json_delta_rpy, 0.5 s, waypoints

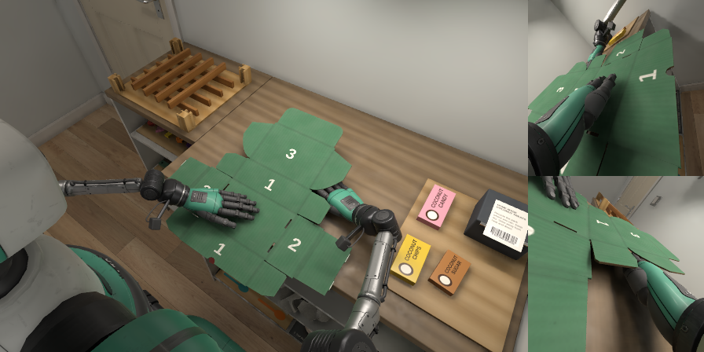R 595 -148 814, 13 33 -93, 35 87 36, 29, tips 55 104 74, 27 143 97, 5 154 102, -18 145 97, -39 121 88. L 391 72 822, 16 -24 -96, -54 79 -29, 31, tips 55 -104 74, 27 -144 96, 4 -156 98, -18 -148 94, -40 -122 87. Base. Camera 104 -331 1610, 48 40 -78, 60 -80 -5

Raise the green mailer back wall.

{"right": {"position": {"x": -16.7, "y": 13.3, "z": 18.1}, "rotation": {"roll": 5.0, "pitch": 8.2, "yaw": 5.6}, "grip": 0.31, "thumb": {"thumb_x": 1.0, "thumb_y": 0.0, "thumb_z": 0.0}, "index": {"index_x": 0.2, "index_y": 0.4, "index_z": -0.6}, "middle": {"middle_x": 0.1, "middle_y": 0.0, "middle_z": 0.0}, "ring": {"ring_x": 0.1, "ring_y": 0.0, "ring_z": 0.4}, "little": {"little_x": -0.6, "little_y": 2.0, "little_z": -2.8}}, "left": {"position": {"x": -6.3, "y": 7.8, "z": -22.6}, "rotation": {"roll": 5.9, "pitch": 4.2, "yaw": 0.0}, "grip": 0.21, "thumb": {"thumb_x": 0.7, "thumb_y": -0.2, "thumb_z": -0.1}, "index": {"index_x": -0.1, "index_y": 0.6, "index_z": 0.8}, "middle": {"middle_x": -0.4, "middle_y": 2.6, "middle_z": 2.6}, "ring": {"ring_x": 0.3, "ring_y": 3.8, "ring_z": 3.6}, "little": {"little_x": -0.5, "little_y": -1.5, "little_z": -4.0}}, "base": {"forward": 0.6, "left": 0.0, "turn_left": 0.0}}
